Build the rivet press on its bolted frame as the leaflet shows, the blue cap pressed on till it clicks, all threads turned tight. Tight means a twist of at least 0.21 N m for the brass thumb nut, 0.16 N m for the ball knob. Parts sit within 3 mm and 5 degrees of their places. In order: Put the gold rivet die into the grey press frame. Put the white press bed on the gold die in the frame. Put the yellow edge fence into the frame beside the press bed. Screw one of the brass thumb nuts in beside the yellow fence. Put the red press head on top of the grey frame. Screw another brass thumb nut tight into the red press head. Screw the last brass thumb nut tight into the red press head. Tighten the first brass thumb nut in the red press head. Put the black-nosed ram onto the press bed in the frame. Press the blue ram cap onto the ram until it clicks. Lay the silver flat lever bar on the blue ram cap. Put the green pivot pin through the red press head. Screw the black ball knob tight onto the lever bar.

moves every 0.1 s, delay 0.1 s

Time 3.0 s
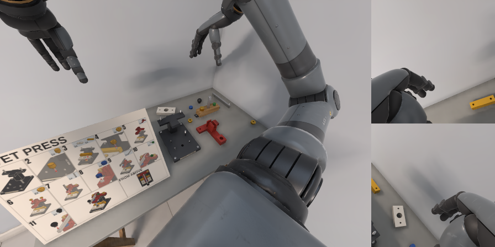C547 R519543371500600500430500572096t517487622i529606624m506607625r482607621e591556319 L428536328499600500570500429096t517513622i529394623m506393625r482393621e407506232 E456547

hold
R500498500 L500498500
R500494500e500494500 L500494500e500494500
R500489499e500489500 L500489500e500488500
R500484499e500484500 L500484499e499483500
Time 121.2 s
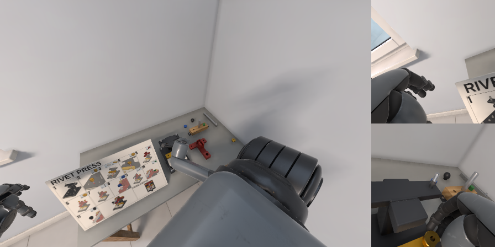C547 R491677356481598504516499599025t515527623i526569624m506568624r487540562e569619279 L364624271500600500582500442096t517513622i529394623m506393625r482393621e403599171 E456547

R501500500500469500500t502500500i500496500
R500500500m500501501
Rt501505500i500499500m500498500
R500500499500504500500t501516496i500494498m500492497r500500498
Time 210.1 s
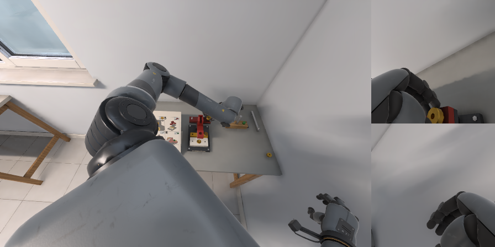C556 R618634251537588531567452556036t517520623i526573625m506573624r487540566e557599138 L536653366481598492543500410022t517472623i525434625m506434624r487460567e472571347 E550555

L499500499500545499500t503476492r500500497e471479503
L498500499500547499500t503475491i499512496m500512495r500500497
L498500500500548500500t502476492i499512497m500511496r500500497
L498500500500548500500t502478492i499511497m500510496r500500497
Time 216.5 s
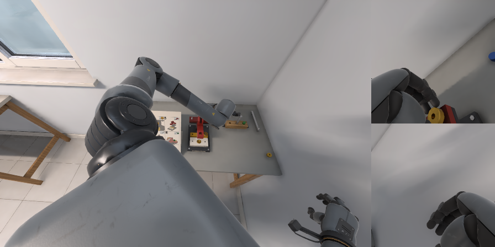C556 R617634251537588531567452556036t517520623i526573625m506573624r487540566e557599138 L536653366480598496521500402029t517477623i526431624m506431624r487460561e468568348 E550555

Li500504500m500504500r500500504
L500500500500499500500t500499500i500501500m500501500
L500500500500504500500t501488497i500506498m500505497r500500499e498496501
L500500499500520500500t503474491i499512496m500511495r500500497e490489503
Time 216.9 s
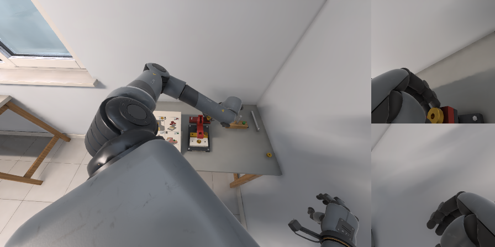C556 R617634251537588531567452557036t517520623i526573625m506573624r487540566e557599137 L536653366481598491544501410024t517474623i525433625m506434625r487460566e472571347 E550555

L500500499500538500500t504467487i499516495m500515494
L499499499500546499500t503469488r500500497
L499499499500547499500i499516495r500500497
L498500500500547500500t502473490i499515496m500513495e469477499
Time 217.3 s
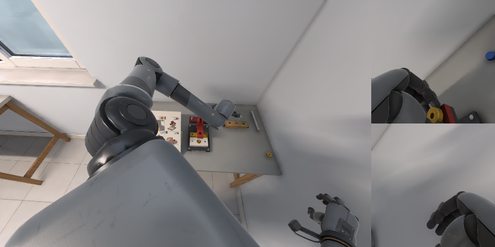C556 R617634251537588531567452556036t517520623i526573625m506573624r487540566e557599138 L535654365479598500499500400019t518470623i525434624m506436624r487460563e464566349 E550555

L498500500500548500500t502477492i499512497m500510496r500500497
L498499500500548500500t501481494i499510497m500508497r500500497
L497499500500545499500t501487496i500506498m500505498r500500498
L498500501500529499500t500495499i500502499m500502499r500500501
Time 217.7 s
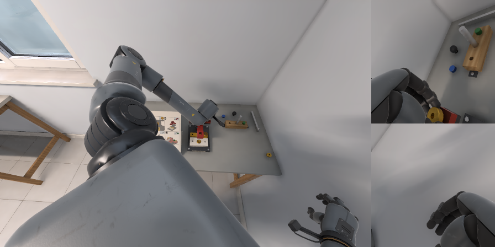C556 R617634251537588531567452556036t517520623i526573625m506573624r487540566e556599138 L535654365483598513435499424019t518471623i525435625m506436624r487460560e451557347 E550555

L499500501500508500500t500501500i500501500m500500499r500500502
L501500501500482500500t499502500i500500499m500499500e509504503
L502500502500462500500t499502500i500499500m500499500
L501500502500453500500t500502500i500498500m500498500
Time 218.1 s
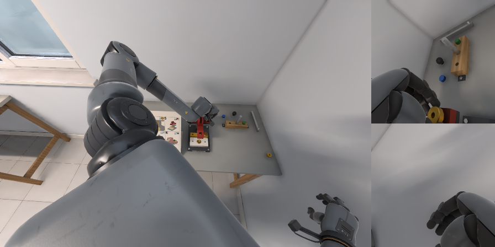C556 R618634251537588531567452556036t517520623i526573625m506573624r487540566e557599138 L535654365486598515425499434023t518473623i525433625m506434624r487460561e449555347 E550555

L502499501500452500500t500503500i500497500m500497500
L502500501500452500500i500498500m500497500e534521503
L502500501500452500500
L502499501500452501500r500500502
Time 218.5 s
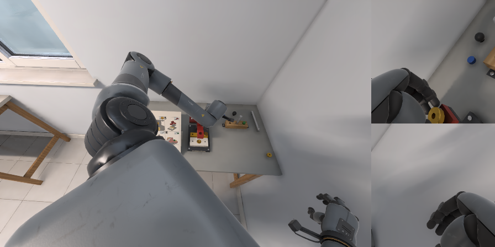C556 R618634251537588531567452556036t517520623i526573625m506573624r487540566e557599137 L535654366480598503485500401028t517476623i526430624m506431624r487460561e461563348 E550555

L501499500500455501500t500498500i500502500m500502500r500500506
L501500500500472501500t500496500i500504500m500504500
L500500500500490500500
Lt500497500i500504500m500503500
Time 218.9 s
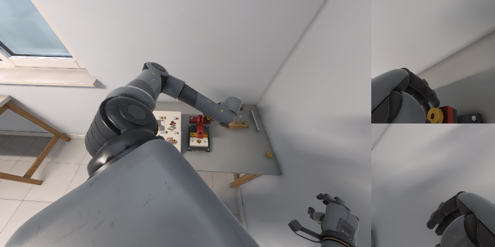C556 R617634251537588531567452556036t517520623i526573625m506573624r487540566e556599137 L536653366481598492543500410026t517475623i525432624m506432624r487460566e471571347 E550555

Li500501500m500501500
Lt501486496i500506498m500506497r500500498
Lt502475491i499511496m500511495r500500497
L500500500500503500500t502474491i499513496m500512495e500496501
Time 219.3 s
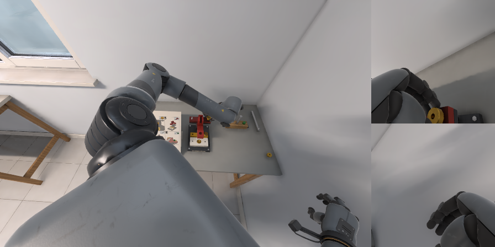C556 R618634251537588531567452557036t517520623i526573625m506573624r487540566e557599137 L536653366482598491544500410021t517472623i525434624m506434624r487460567e472571347 E550555

L500500500500520500500i499513496m500512495r500500497e491489503
L499500499500538500500m500512496r500500497
L499499499500546500500
L498500499500547500500t503476492i499511497m500511496r500500497
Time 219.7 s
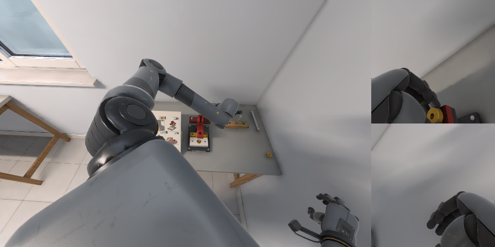C556 R617634251537588531567452556036t517520623i526573625m506573624r487540566e557599138 L536653366480598497517500401019t516471623i525435624m506436623r487460563e467567348 E550555

L498500499500547500500t503479493i499510497m500509496e468477499
L497500499500547500500t503482494i499508498m500507497r500500497
L497500500500548500500t502485496i499507499m500506498r500499497
L497500500500545499500t501489497i500505499m500504498r500500498
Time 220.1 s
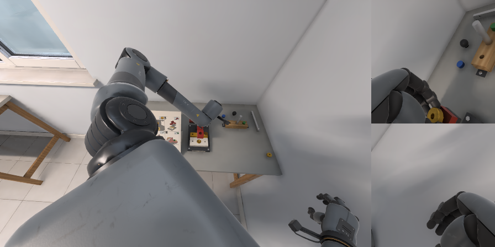C556 R617634251537588531567452556036t517520623i526573625m506573624r487540566e557599138 L535653365482598510449499414019t517471623i525435624m506436624r487460560e454559348 E550555

L498500501500528499500t500496499i500502499m500502499r500500501
L499500501500507500500t499501500i500500499m500500499
L500500502500482500500t499502500i500500499m500499500e510504503
L501500502500462500500t499502500i500499500m500499500r500500501
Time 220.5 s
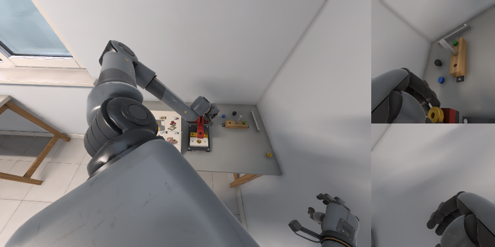C556 R618634251537588531567452557036t517520623i526573625m506573624r487540566e557599137 L535653365488598517418499442021t518471623i525433624m506434624r487459559e448554346 E550555

L502500501500453500500t499502500i500498500m500498500
L502500500500452500500t500503500i500498500m500497500
L502500501500452500500e533520503
L502500502500452500500m500498500r500500502
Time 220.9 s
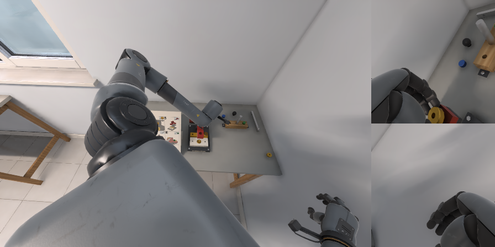C556 R617634251537588531567452556036t517520623i526573625m506573624r487540566e557599138 L535654365481598506468500405026t517475623i526431624m506433624r487459560e458562348 E550555

L502500501500452500500m500498500r500500504
L501500500500455501500t500498501i500501501m500502501r500500507
L500500500500472501500t500496501i500503501m500504501
L500500500t500496500i500504500r500500503
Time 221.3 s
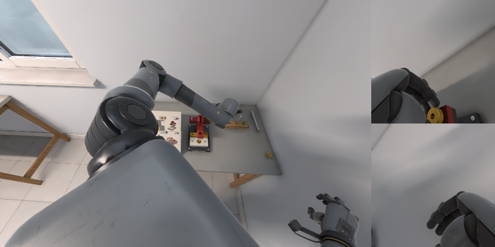C556 R617634251537588531567452556036t517520623i526573625m506573624r487540566e557599138 L536654366481598493536500407029t517476623i526431624m506431624r487460564e470570348 E550555

Lt500496499i500502499m500502499
L500500500500504500500t501488497i500506499m500505498r500500498
L500500499500520500500t501481495i499509498m500508497r500500497e490489503
L500499499500537500500t502474491i499513496m500512495
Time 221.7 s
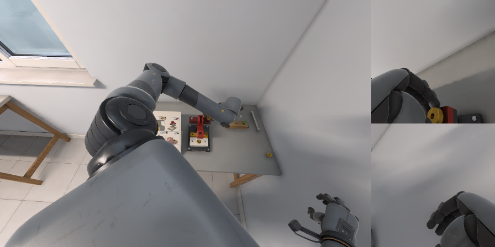C556 R618634251537588531567452557036t517520623i526573625m506573624r487540566e557599137 L536654366481598492542501409022t517473623i525433624m506434624r487460566e472571347 E550555

L499499499500545500500t502476491r500500497
L498500499500547500500t502478493i499511497m500510496r500500497
L498499500500548500500t501481495i499510498m500509497e467477499
L498499500500548499500t501483495i499509498m500508497r500500497
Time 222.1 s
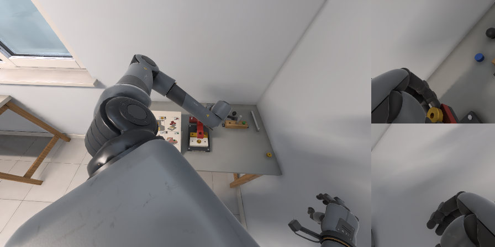C556 R617634251537588531567452557036t517520623i526573625m506573624r487540566e557599138 L536654365479598504482500402019t517470623i525435624m506435624r487460562e461564348 E550555

L498500500500548499500t500485496i499508498m500506498
L497500500500545500500t500490498i500505499m500504499
L497499501500528500500t500496499i500502499m500501499r500500501
L498500501500508500500t500501500i500499500m500500499
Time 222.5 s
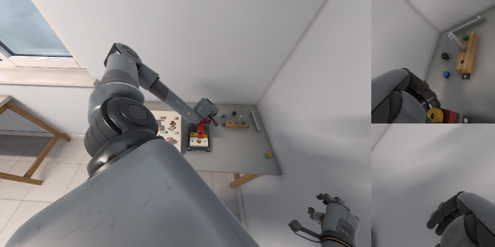C556 R618634251537588531567452556036t517520623i526573625m506573624r487540566e557599138 L535654365486598516423499436020t518471624i525434625m506435625r487460560e449555347 E550555

L500500502500482500500t500502500m500499500e510504503
L502500502500462499500t500502500i500499500m500499500
L502500501500454499500t500502500i500499500m500498500
L502500501500452500500t500504500i500496500m500496500r500500501e530522504
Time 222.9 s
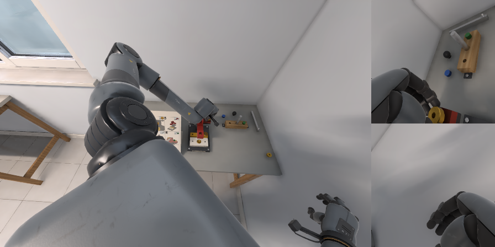C556 R618634251537588531567452556036t517520623i526573625m506573624r487540566e557599138 L535654366484598513437500422024t518474624i525432625m506434624r487459561e452557347 E550555

L502500501500452501500i500497500r500500503
L502499501500452501500t499503500r500500504e534520501
L501500501500452500500t499501500r500500504
L501499501500455500500t499495500i500504500m500503500r500500503
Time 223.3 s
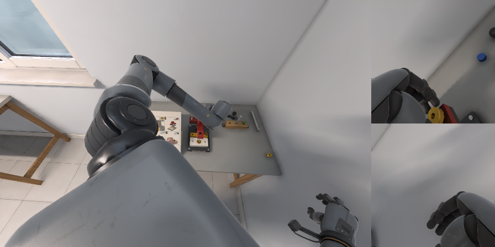C556 R617634251537588531567452556036t517520623i526573625m506573624r487540566e557599138 L535654366480598499503500400031t517477624i526429625m506430624r487460563e464566348 E550555

L501499500500472501500t500494500i499506500m500505500r500500502
hold
Lt500495499i500503499m500502499
L500500500500504500500t501487496i500506498m500505498r500500498
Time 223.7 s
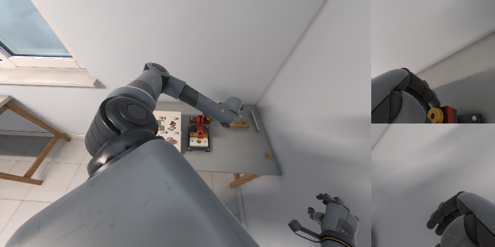C556 R617634251537588531567452557036t517520623i526573625m506573624r487540566e556599137 L536653366481598492544501410023t517473624i525433625m506433625r487460566e472571347 E550555

L500500499500520500500t502480494i499509497m500508497r500500497e490489503
L499500499500537500500t502482494
L499500499500546500500i499509497r500500497
L498500499500548500500r500500497
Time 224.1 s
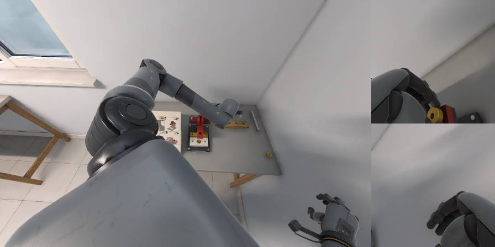C556 R617634251537588531567452557036t517520623i526573625m506573624r487540566e556599138 L536654365479598497517501402020t517471623i525434624m506435624r487460564e467567348 E550555

L498500500500548499500t501484495e467476499
L498500500500548499500t501483495i499508498r500500497
L498500500500547500500
L497500500500544500500t501486496i500506498m500505498
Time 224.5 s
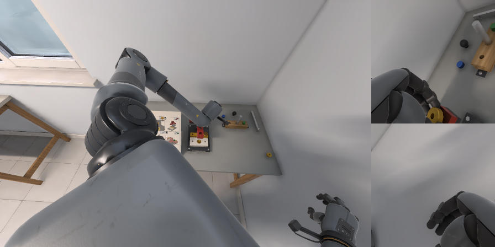C556 R618634251537588531567452557036t517520623i526573625m506573624r487540566e557599138 L536654365482598511449500414020t517471623i525435624m506435624r487460561e455559348 E550555

L497499501500529500500t500495499i500502499m500502499r500500501
L499500501499509500500t500501500i500500499m500499500
L500500502499483499500t500502500i500499500m500499500
L501500502500462499500t500502500i500499500m500498500e519514505
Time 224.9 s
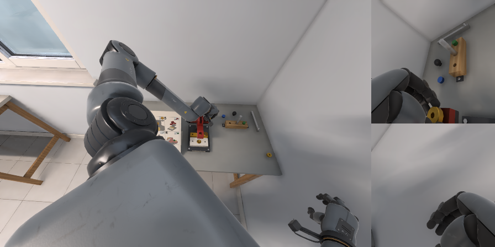C556 R618634251537588531567452557036t517520623i526573625m506573624r487540566e557599137 L535654365487598516418499442021t517472623i525433624m506434624r487460560e448554346 E550555

L502500501500453500500t500502500i500498500m500497500
L502500501500452501500t500502500i500498500
L502500501500452501500t500502500i500499500
L502500501500452501500t500501500e535520501
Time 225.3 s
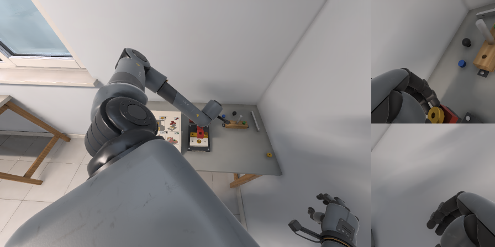C556 R617634251537588531567452556036t517520623i526573625m506573624r487540566e557599137 L535654366481598506468500405027t517475623i526431624m506431624r487459561e457561348 E550555

L501499501500452500500i500501500
L501499501500455500500t500498500m500502500r500500506
L501500500500472501500t500496500i500503500m500504500
Lr500500505
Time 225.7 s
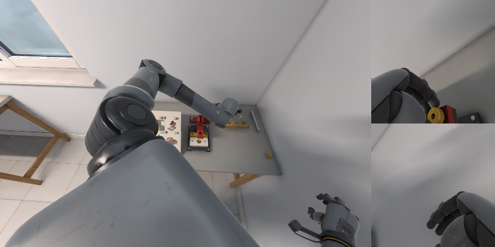C556 R617634251537588531567452557036t517520623i526573625m506573624r487540566e557599138 L535654366482598493536500407027t517475623i526431624m506431624r487460562e470570348 E550555

Li500503500
Lt500495499i500501500
Lt502481494i499507498m500508497r500500498
Lt503469488i499514496m500514494r500500497
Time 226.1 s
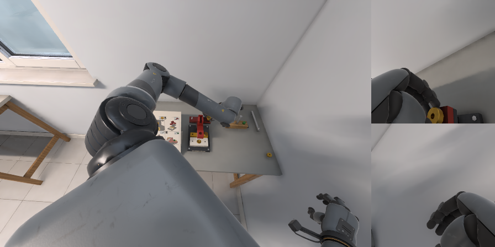C556 R618634251537588531567452557036t517520623i526573625m506573624r487540566e557599137 L536654366482598491544500410023t517473623i525433624m506434624r487460567e472571347 E550555

L500500500500503500500m500515494
L499499500500520500500i499514496r500500497
L499499500500538500500t503474490r500500497e478482504
L499500499500546500500t503476491i499512496m500512495
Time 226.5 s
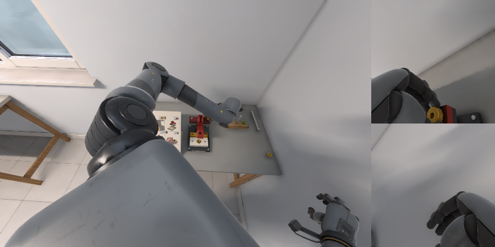C556 R617634251537588531567452556036t517520623i526573625m506573624r487540566e556599138 L536654365480598494533500405019t517470623i525434624m506435624r487460564e470570348 E550555

L499500499500547500500t502479493i499510497m500510496r500500497
L498500500500547499500t502482495i499508498m500508497
L498500500500548499500t501485495i499507498m500507497r500500497e469476497
L498500500500548500500t501486496i500506499m500506498r500499497
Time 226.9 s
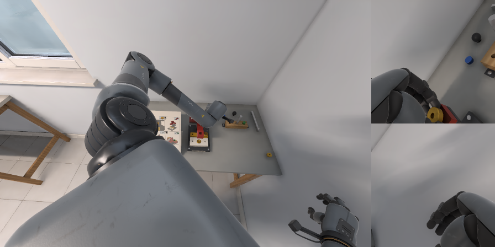C556 R618634251537588531567452556036t517520623i526573625m506573624r487540566e557599138 L536654365480598507465500406019t517471623i525434624m506436624r487460560e457561348 E550555

L498500500500545500500t500490497i500504499m500504498r500499498
L498500501500529500500t500496500i500502500m500502500r500500501
L499500501500508499500t500501500i500500499m500499500r500501502
L500500501500482499500t500501500i500499500
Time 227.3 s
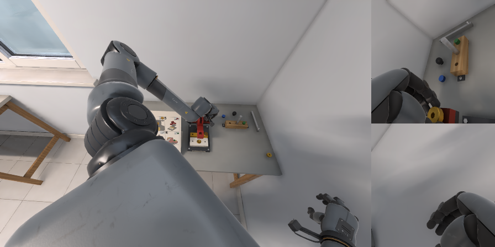C556 R618634251537588531567452557036t517520623i526573625m506573624r487540566e557599138 L535654365487598517419499442020t518471623i525433624m506435624r487459558e448554346 E550555

L501500501499462500500t500502500i500498500m500498500
L502500501499454500500t500502500i500498500m500498500e528518506
L503500501500452500500t500503500i500497500m500497500
L502500501500452501500t500502500i500499500
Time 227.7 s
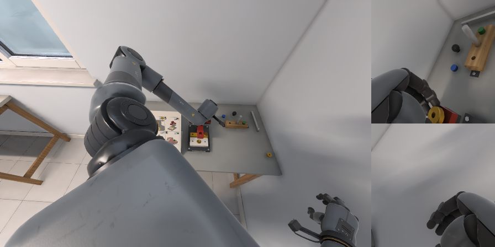C556 R618634251537588531567452556036t517520623i526573625m506573624r487540566e557599138 L535654365483598509452500412025t518474623i526431624m506433624r487460559e454559348 E550555

L501500501500452501500i500501500
L501500501500452501500t500501500i500501500m500499500r500500501e535518499
L501499500500455501500t499497500i500501500m500502500r500500507
L501499500500472501500t499495500i500504500m500504500r500500507
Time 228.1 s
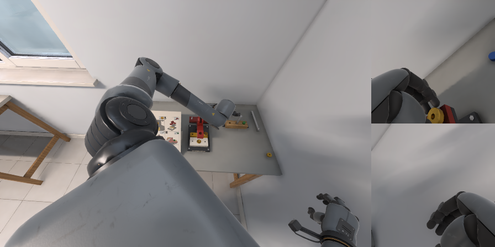C556 R617634251537588531567452557036t517520623i526573625m506573624r487540566e557599138 L535654366480598496521500402028t518476623i526431624m506431624r487460560e468568348 E550555

hold
Li500504500
L500499500500504500500t501489497i500504499m500505498r500500499
L500500499500520500500t503476492i499510497m500511496r500500497
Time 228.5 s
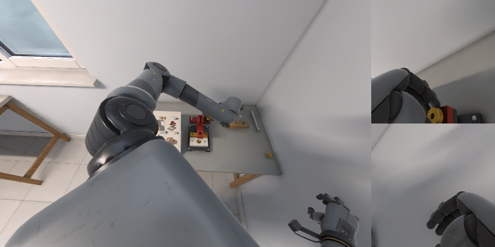C556 R617634251537588531567452556036t517520623i526573625m506573624r487540566e557599138 L536654366481598491544500410022t517473624i525434625m506434625r487460566e472570348 E550555

L500500499500538500500t503472490i499512496m500512495
L499499499500546499500t503477492i499510497m500510496r500500497
L498499499500547499500t502478492i499510497m500511496r500500497e469478501
L498500500500548500500t502480494i499509498m500509497
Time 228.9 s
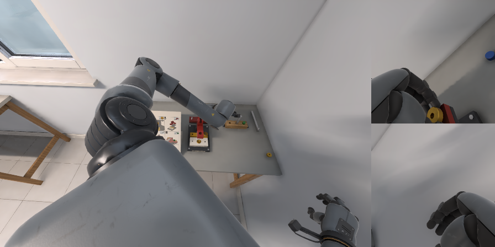C556 R617634251537588531567452556036t517520623i526573625m506573624r487540566e557599138 L536654365479598500500500400019t517470623i525435624m506435624r487460563e464566348 E550555

L498500500500548500500t501483495i499508498m500508497r500500497
L498499500500547499500t501485495i499507498m500507497r500500497
L497500500500544499500t500489497i500505499m500505498r500500498e476479495
L498500501500528499500t500496499i500502499m500502499r500500501
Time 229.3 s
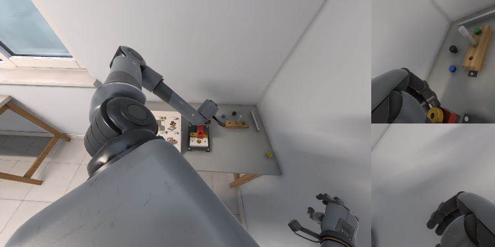C556 R617634251537588531567452557036t517520623i526573625m506573624r487540566e557599138 L535654365484598513435499424019t517471623i525434624m506436624r487460560e451557347 E550555

L499500501500508500500t500501500i500500499m500499500r500500502
L500500502500483500500t500501500i500499500
L501500502500462500500t500502500i500499500m500499500
L502500501500453500500t500502500i500498500m500498500
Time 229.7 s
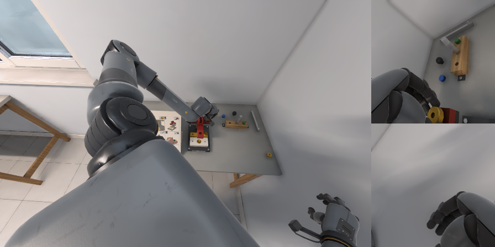C556 R618634251537588531567452556036t517520623i526573625m506573624r487540566e557599138 L535654365486598515425500434022t517472623i525433624m506434624r487460561e449555347 E550555

L503500501500452500500t500503500i500497500m500496500e532519505
L502500501500452500500t500503500
L502499501500452500500t500502500
L501499501500452501500i500501500r500500501
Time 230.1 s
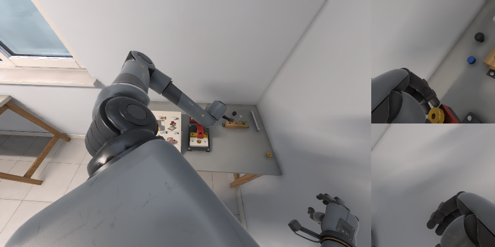C556 R617634251537588531567452556036t517520623i526573625m506573624r487540566e557599137 L535654366480598503485500401029t517475623i526430624m506431624r487460561e461563348 E550555

L501500501500455501500t500497500m500503500r500500506e530517497
L501500500500472501500t500495500i500504500m500505500
L501499500500490500500i500504500
hold
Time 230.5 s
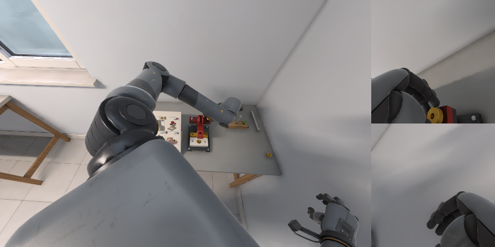C556 R617634251537588531567452557036t517520623i526573625m506573624r487540566e556599137 L536654365481598492543500410026t517474623i526431624m506433624r487460565e472570347 E550555

L499500500500504500500t500495499m500503499
L500500499500520500500t502481494i499508498m500509496r500500497
L500500499500538500500t502477492i499510497m500511495
L499500499501546500500t502479493m500510496
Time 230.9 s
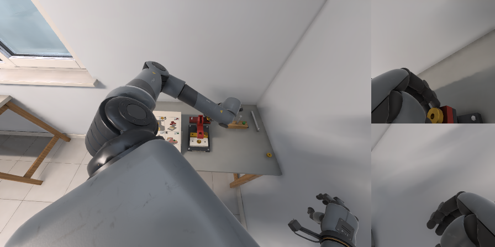C556 R617634251537588531567452556036t517520623i526573625m506573624r487540566e556599137 L536654365481598493533500406021t517472623i525434624m506435624r487460566e470569348 E550555

L498500499501547500500t502478493i499511497m500512496r500500497e469479501
L498500500500547500500t502476492r500500497
L498500500500547500500
L498500500500547500500t501479493i499509497m500510496r500500497
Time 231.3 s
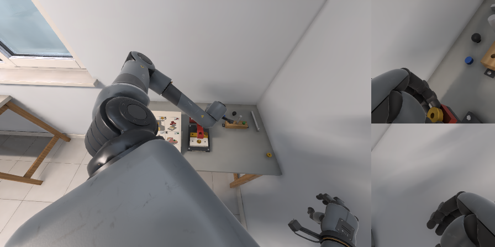C556 R618634251537588531567452556036t517520623i526573625m506573624r487540566e557599138 L536654365480598507465500406019t518471623i525435624m506436624r487460562e458561348 E550555

L497500501500545500500t500486496i500506498m500507497e476479495
L498500501499529499500t500495499i500502499m500503499r500499500
L499500502499507499500t500501500i500501500m500500499r500500502
L500500502500482500500t500502500i500499500m500499500
